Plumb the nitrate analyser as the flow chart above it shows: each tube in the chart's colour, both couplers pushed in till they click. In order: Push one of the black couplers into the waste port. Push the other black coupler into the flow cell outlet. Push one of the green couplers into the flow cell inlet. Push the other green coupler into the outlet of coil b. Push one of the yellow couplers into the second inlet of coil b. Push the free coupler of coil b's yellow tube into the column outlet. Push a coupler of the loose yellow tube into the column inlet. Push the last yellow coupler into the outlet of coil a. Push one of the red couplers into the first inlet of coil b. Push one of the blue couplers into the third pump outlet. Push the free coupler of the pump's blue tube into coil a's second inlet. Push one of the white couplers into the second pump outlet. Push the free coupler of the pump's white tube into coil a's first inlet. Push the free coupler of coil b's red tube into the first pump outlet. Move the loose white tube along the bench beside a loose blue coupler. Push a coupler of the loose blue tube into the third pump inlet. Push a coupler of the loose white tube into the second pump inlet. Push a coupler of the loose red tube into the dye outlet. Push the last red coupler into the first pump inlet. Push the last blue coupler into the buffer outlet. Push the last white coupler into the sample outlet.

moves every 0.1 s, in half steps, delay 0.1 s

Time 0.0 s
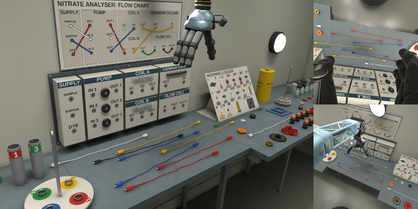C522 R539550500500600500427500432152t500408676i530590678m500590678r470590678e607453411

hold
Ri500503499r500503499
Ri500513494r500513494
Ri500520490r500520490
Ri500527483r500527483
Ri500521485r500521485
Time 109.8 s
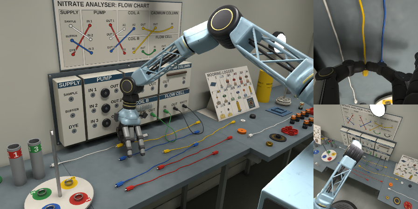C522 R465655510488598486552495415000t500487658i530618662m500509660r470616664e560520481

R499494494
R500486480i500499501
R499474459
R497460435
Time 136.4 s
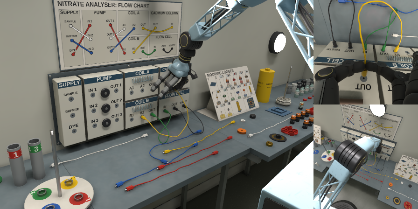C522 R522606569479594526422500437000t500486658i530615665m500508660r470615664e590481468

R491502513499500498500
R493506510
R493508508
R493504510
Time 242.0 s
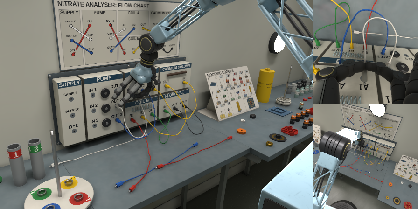C522 R480606536480595523423499436000t500487658i530619662m500507660r470614665e570479457

hold
hold
hold
R501488497
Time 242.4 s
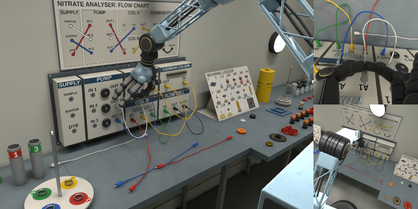C522 R480606536481595523423500436000t500487658i530619662m500507660r470614665e569479457

R505472496
R520452491
R541444483498500501500
R569458473496500500500
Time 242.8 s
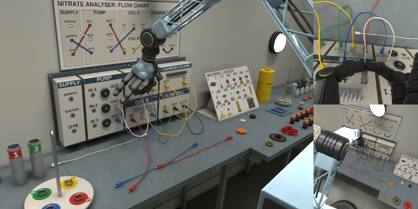C522 R484598534480595523423499436000t500487658i530619662m500507660r470614665e574474454

R590484465
R596510460495500498500r500501500
R596526460495500498500r500501499
R589546463495500498500
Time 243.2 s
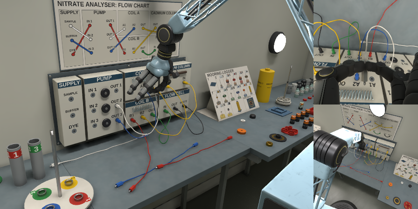C522 R503598526481596520423498436000t500487658i530619662m500507660r470615664e586465448

R575564467495500498500
R553584476493500499500
R534598487
R515606495495500498500r500500501
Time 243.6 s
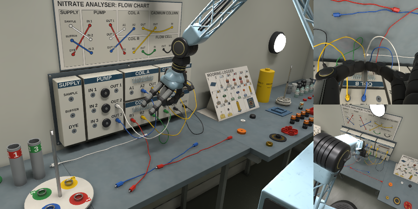C522 R515614521481597517423496436000t500487658i530619662m500507660r470615664e589467452

R502608499495500498500
R497608499495500498500
R501608502i500501499r500500499
R503598501497500499500r500502498
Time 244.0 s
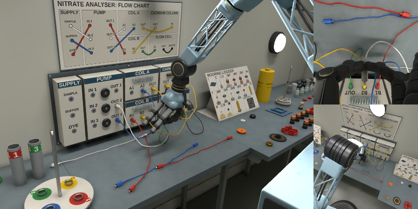C522 R515637521483598513423495436000t500487658i530619662m500507660r470615665e582479464

R499586498r500501499
R500564500i500499501r500501499
R502542499r500501500
R500518500i500499500
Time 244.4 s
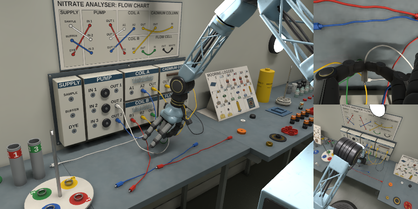C522 R515651521483598512423494436000t500487658i530619662m500507660r470617663e577488470

R502506499i500501499
Ri500501499r500502498
Ri500498502r500502499
hold
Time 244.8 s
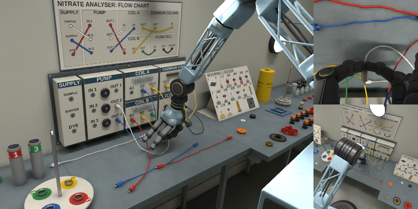C522 R515652521483598513423495436000t500487658i530619662m500507660r470618663e577489470

Ri500498501
R502500499i500501499r500499501
R505502496i500502499r500496503
R508508490i500498501r500497502
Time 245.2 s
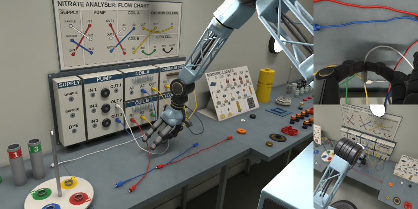C522 R516652521483598513423495436000t500487658i530619662m500507660r470618663e577488470

R514514483i500499501r500499500
R516524477i500501499r500499500
R517534479
R514540483
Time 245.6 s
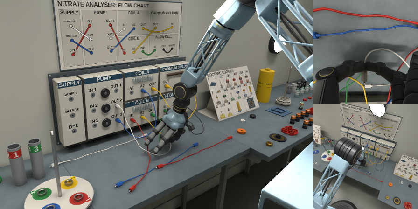C522 R519656517483598513423495436000t500487658i530616665m500507660r470615664e576489470

R510538489
R504528494
R501520497
R502512499
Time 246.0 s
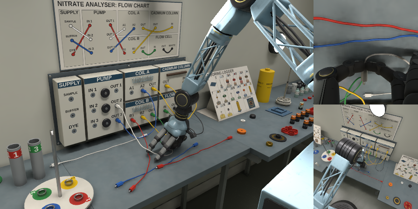C522 R520663515483598513423494436000t500487658i530616665m500507660r470615664e573493472

hold
hold
Ri500504497r500501500
R500502500
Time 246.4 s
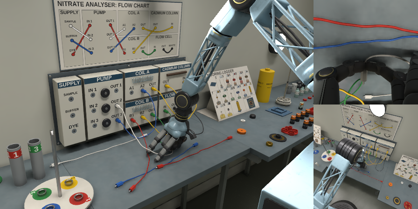C522 R520663515482598512423494436000t500487658i530616664m500507660r470615664e573493472

Ri500504497r500501499
Rr500501499
hold
Rt500500499i500502498m500500498r500504497
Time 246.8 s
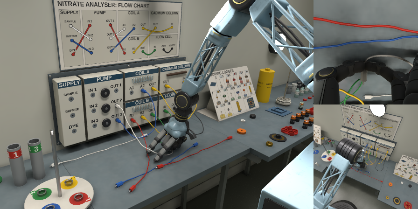C522 R520663515483598513423494436000t500487658i530620661m500507660r470616663e573493472

Rt500495500i500504496m500508500r500506495
Rt500492500i500505496m500511500r500507494
Rm500511501
hold
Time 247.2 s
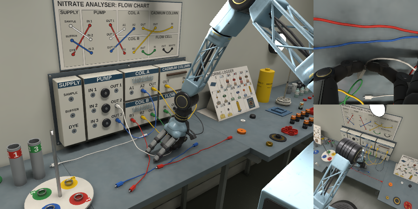C522 R520664515483598513423495436012t500481658i530624657m500516660r470623658e573493472

Rm500503500
hold
hold
hold
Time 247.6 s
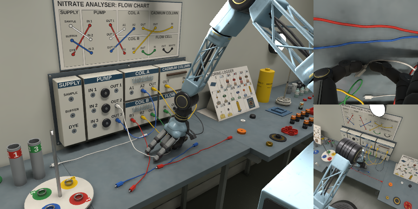C522 R520664515483598513423495436016t500480657i530625657m500519660r470624657e573493472

R500496500
R500486500500496500500m500499500
R500468500499492498500
R503446501497482497500
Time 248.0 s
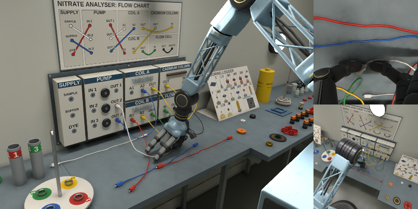C522 R520661516483598512425495434016t500479657i530625657m500518660r470624657e575491471

R500436500496478495500
R503446501497484497500
R497466499497492499500
R500484500
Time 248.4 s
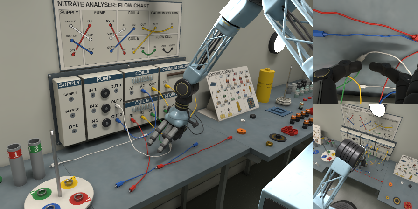C522 R520650515484598508433495426016t500479657i530625657m500518660r470624657e583486470

hold
R500500500
hold
hold
